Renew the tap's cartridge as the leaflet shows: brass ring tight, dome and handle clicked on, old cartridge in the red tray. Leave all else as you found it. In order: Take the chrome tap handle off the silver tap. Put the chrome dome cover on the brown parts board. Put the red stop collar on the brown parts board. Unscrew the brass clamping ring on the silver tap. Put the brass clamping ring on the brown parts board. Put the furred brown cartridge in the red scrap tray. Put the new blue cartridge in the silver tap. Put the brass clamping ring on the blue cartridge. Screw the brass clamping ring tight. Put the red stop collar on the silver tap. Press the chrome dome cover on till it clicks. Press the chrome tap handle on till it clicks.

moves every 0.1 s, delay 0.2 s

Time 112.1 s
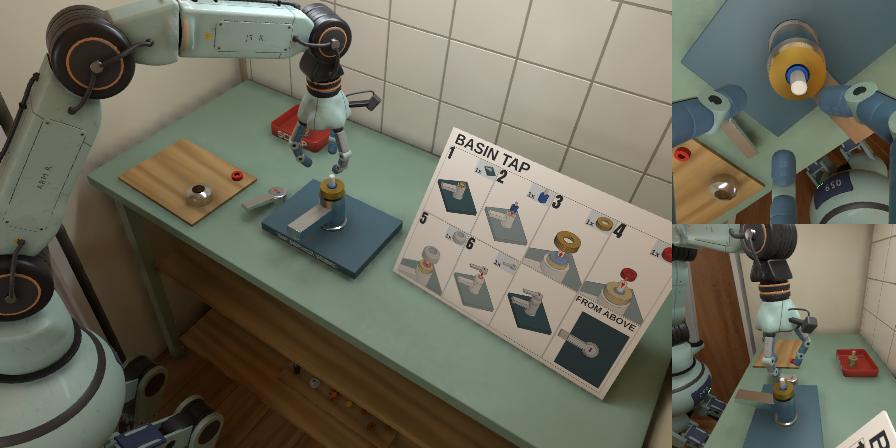C544 R493658462500600500479500402040t500470645i523513644m477514644e416585423

R470506522500443501500t500501500i499499500m501500500
R471507522500444501500t500515495i481489492m518489492
R471509521500444500500t500501500i499499500m501499500
R471510521500444500500t500509497i489494496m511493496
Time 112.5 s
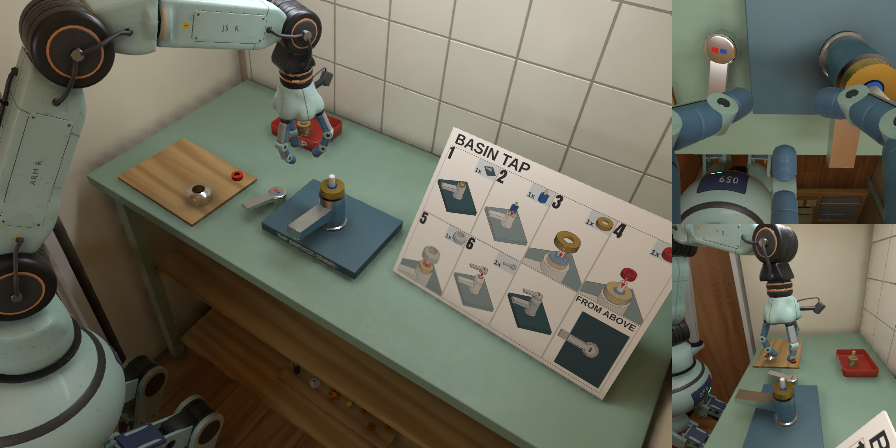C544 R480661472500600500559500419036t500472645i522513645m478513645e409582424

R472510520500444501500t500494503i509505504m491505504
R472511520499444501500
R473512520500445500500
R472514520500444501500
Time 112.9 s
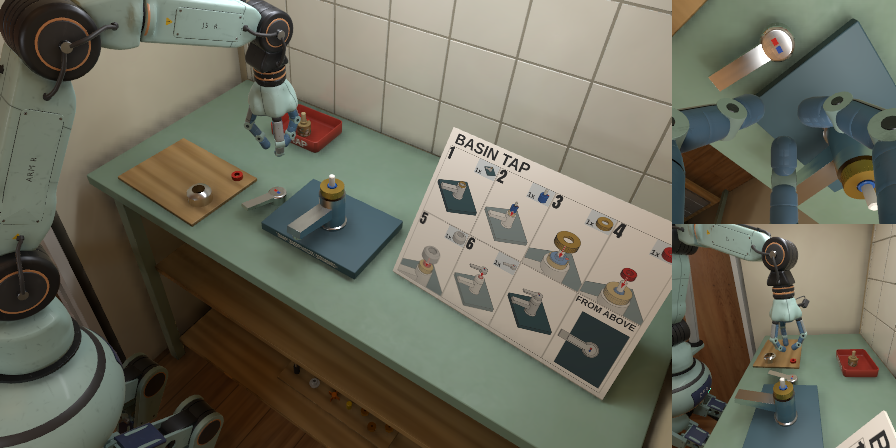C544 R468665481500600500600500491033t500474646i521512646m479512645e404580426

R473514519500445501500
R473516520500443500500
R474517519500444500500
R475520518499444501500
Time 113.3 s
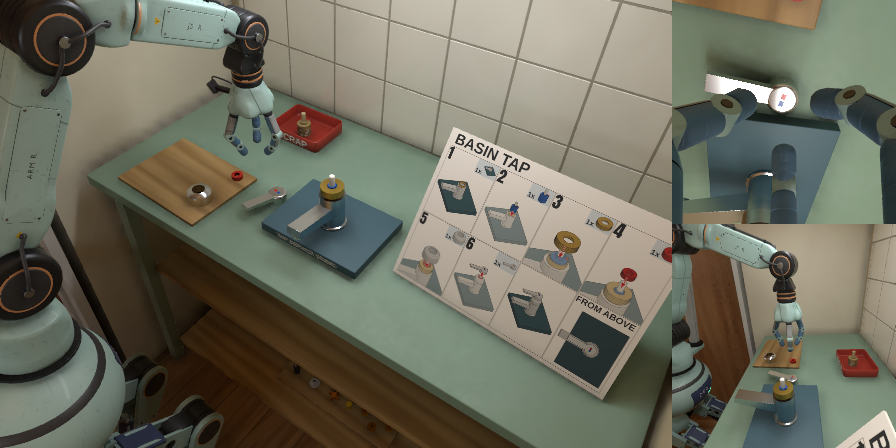C544 R456672490501600500572500569040t500472647i524514647m475514647e401580428

R476522517500444501500
R481523514500449500500
R486523510500455500500
R491519506500466500500
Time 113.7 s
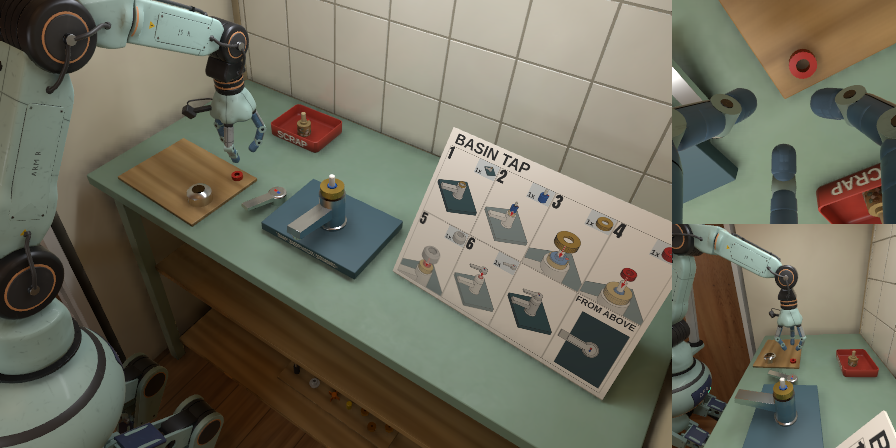C544 R446681497500600500499500600040t500472647i524514647m475514647e401582432

R496513503500477500500
R499507501500488500500
hold
hold
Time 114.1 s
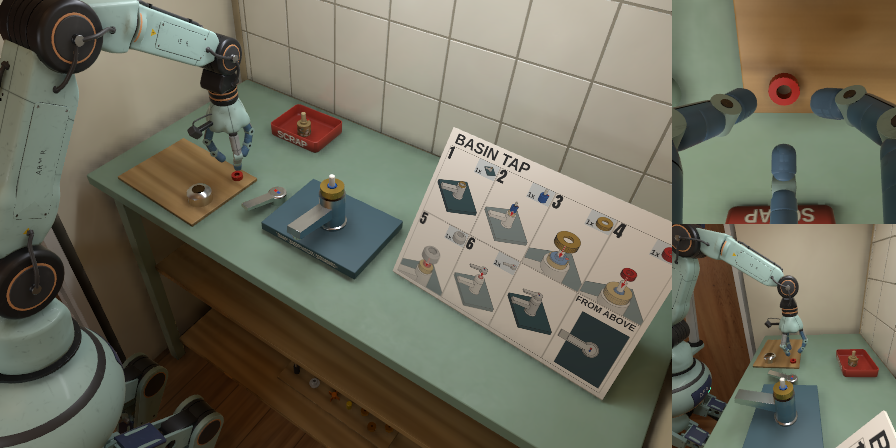C544 R444687499500600500462501592040t500472647i524514647m475514647e401583435

hold
R500507500
R500516500
R500522500
R500521500
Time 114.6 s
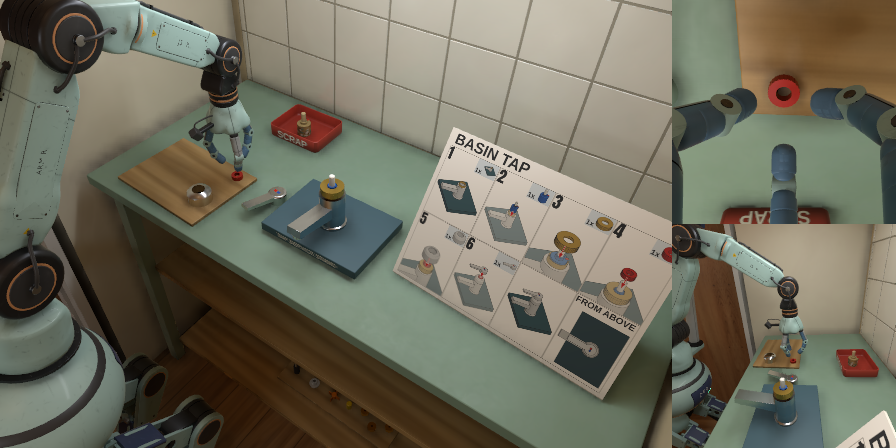C544 R444690499500600500462500592040t500472647i524514647m475514647e402584436

R500515500
R500508500
hold
R500501500
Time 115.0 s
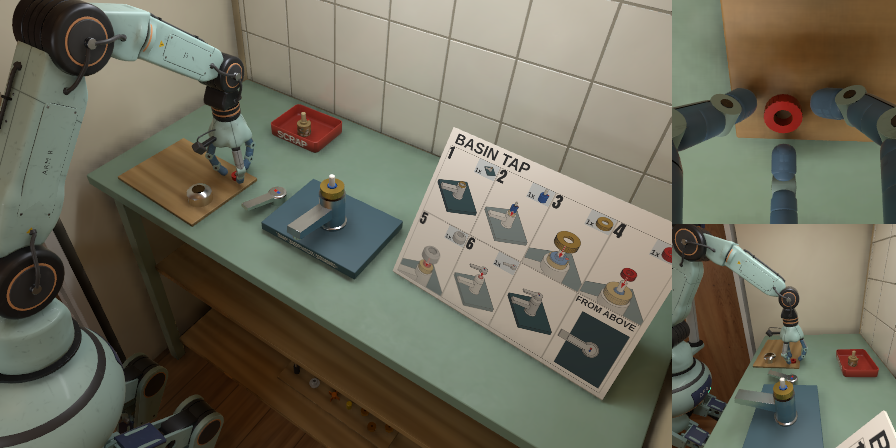C544 R444697499500600500462500592040t500472647i524514647m475514647e404586438

Rt500506500i495498500m504498500
hold
Rt500506500i495498500m504498500
Rt500506500i495497500m504497500
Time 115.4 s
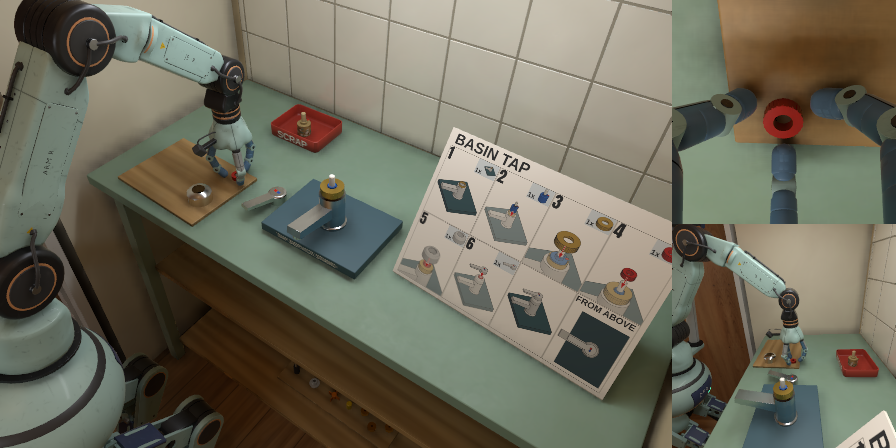C544 R444698499500600500462500592037t500474647i523513647m477513647e404587438

Rt500506500i496497500m504497500
Rt500506500i496497500m504497500
Rt500506500i495497500m505498500
Rt500501500i498499500m501500500
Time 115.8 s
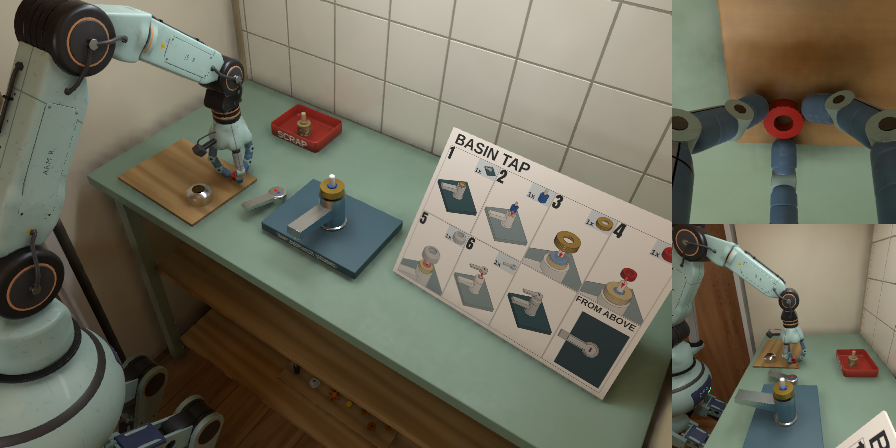C544 R444698499500600500462500592024t500482647i517510647m481510647e404587438

Rt500506497i492496496m508496496
Rt500511494i486491492m515491492
Rt500516491i481489487m520488488
Rt500515492i482489489
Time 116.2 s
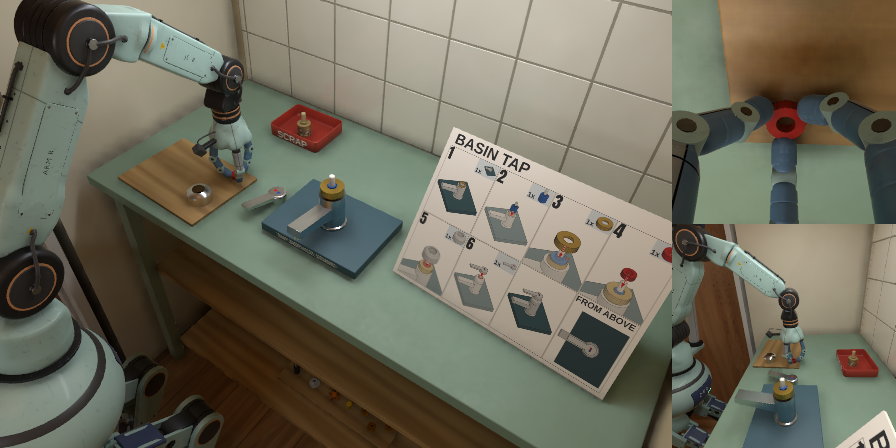C544 R444698499500600500462500592020t500484647i515509647m483510647e404587438

Ri482490489
Ri483491490
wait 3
R500501500
hold
hold
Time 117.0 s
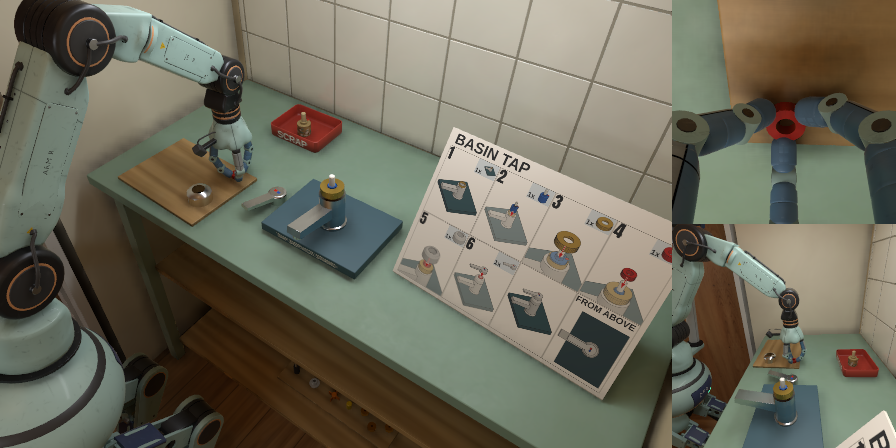C544 R444698499500600500462500592018t500485646i515508646m483510646e404587438

hold
R500493500
R500485500
R500477500
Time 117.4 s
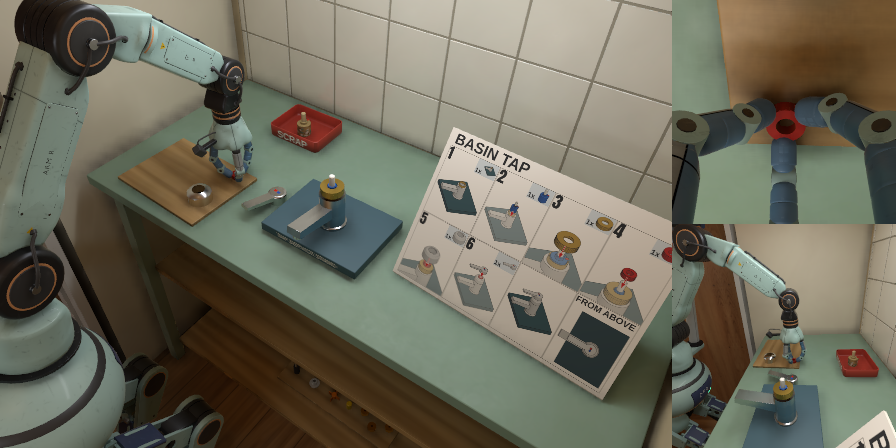C544 R444698499500600500462501592018t500485646i515508646m483510646e404586438

R502471499
R508465494
R516462488
R525465482t500513493i482492490
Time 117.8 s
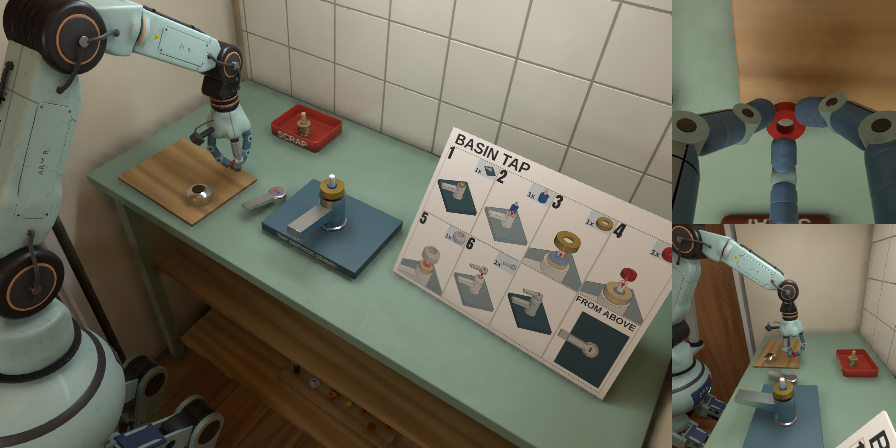C544 R444687498500600500462500592018t500485646i515508646m483510646e401583433

R532471478
R535476475
R536479474
R537481473
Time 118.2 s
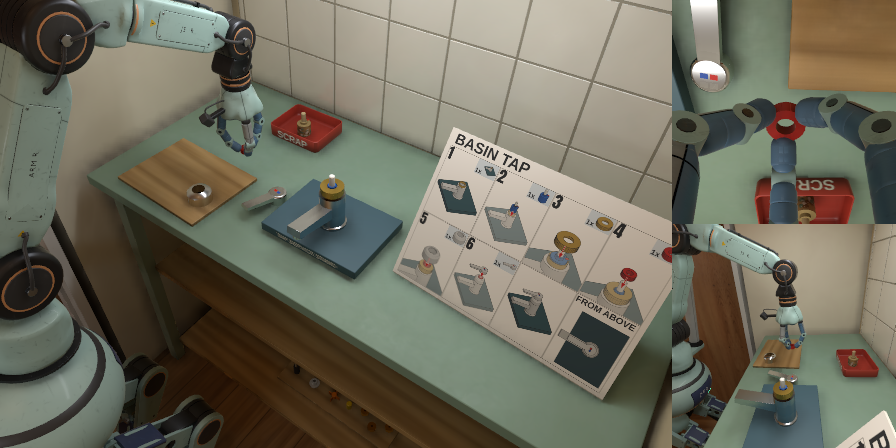C544 R456672490500600500462500592018t500485646i514509646m483509646e402580428

R538483473
R538485473
R539487472
R539489472
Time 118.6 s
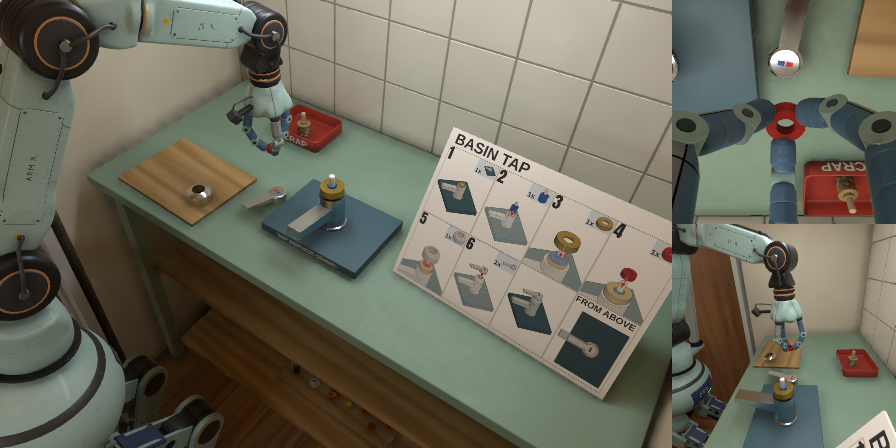C544 R472664478500600500462500592018t500485646i514509646m483509646e407581425

R539491472
R538494473
R535498475
R525504482
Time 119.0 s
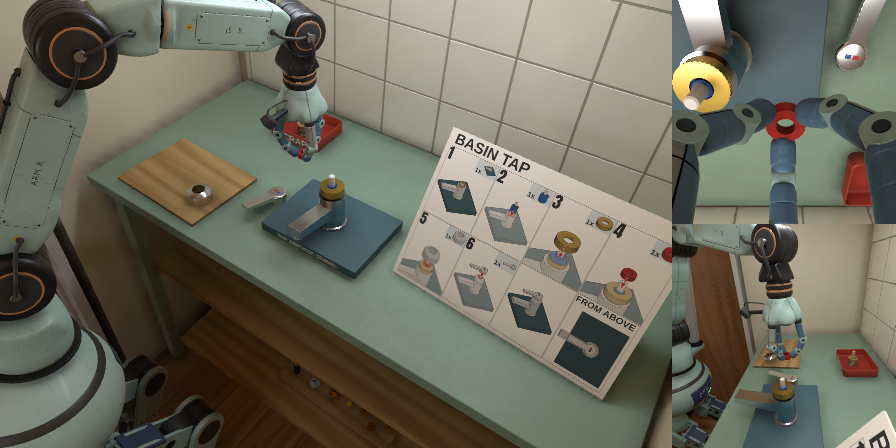C544 R489659465500600500462499592018t500485646i514509646m483509646e415584423

R515508489
R507506495
hold
hold
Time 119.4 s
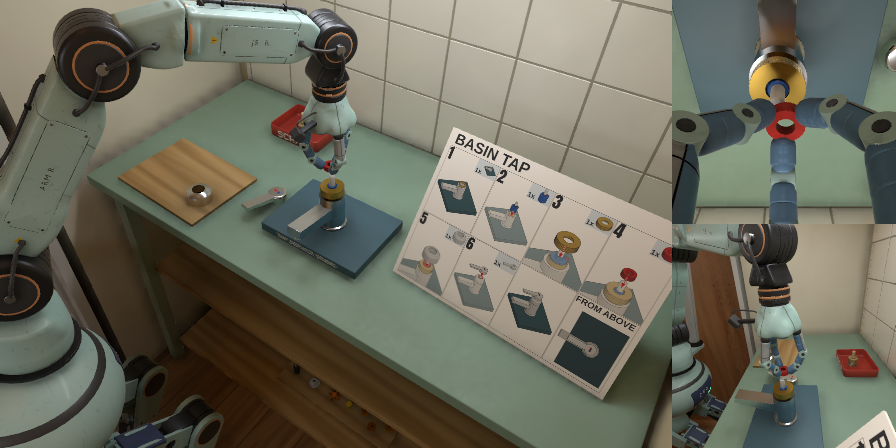C544 R498661458500600500462500592018t500485646i514509646m483509646e420587422

hold
R500502498
R499504497
R499505498t499513494i483491491m520489488
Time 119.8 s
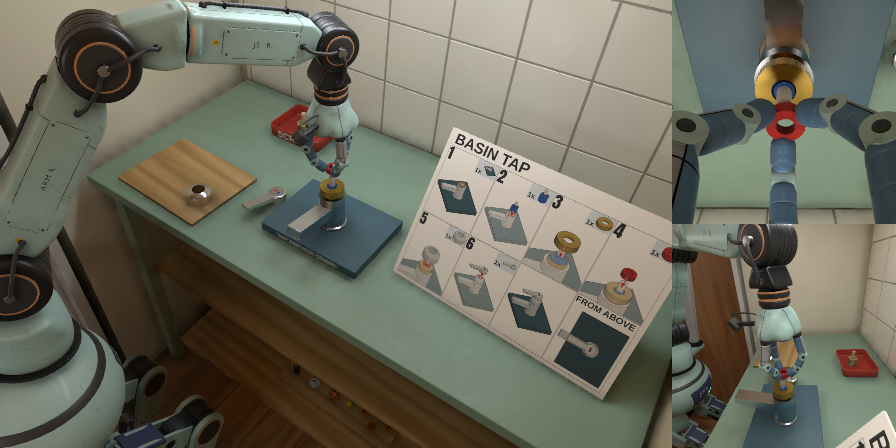C544 R499661458500600500462500592018t500485646i514509646m483509646e420587422

R500506499
R500510500
R500513500
R500513500
